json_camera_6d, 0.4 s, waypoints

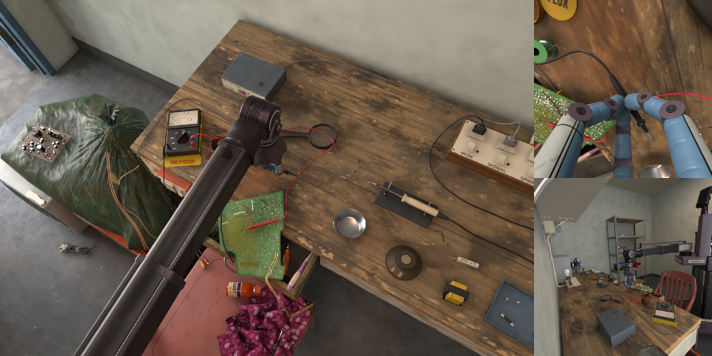R 15 -30 1129, 12 43 90, 99 -11 -8, 0, tips 0 -5 147, 9 6 145, -7 4 146. Camera 1059, -10 -46 -88
{"arm": {"position": [0.015, -0.030, 1.129], "rotation": [-0.060, -0.898, 0.436, 0.991, -0.107, -0.084], "gripper": 0.000, "thumb": [0.000, -0.005, 0.147], "index": [0.009, 0.006, 0.145], "middle": [-0.007, 0.004, 0.146]}}

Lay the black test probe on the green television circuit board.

{"arm": {"position": [-0.010, -0.004, 1.117], "rotation": [0.412, -0.865, 0.285, 0.896, 0.329, -0.297], "gripper": 0.000, "thumb": [0.000, 0.000, 0.144], "index": [0.004, 0.002, 0.143], "middle": [-0.001, 0.000, 0.143]}}
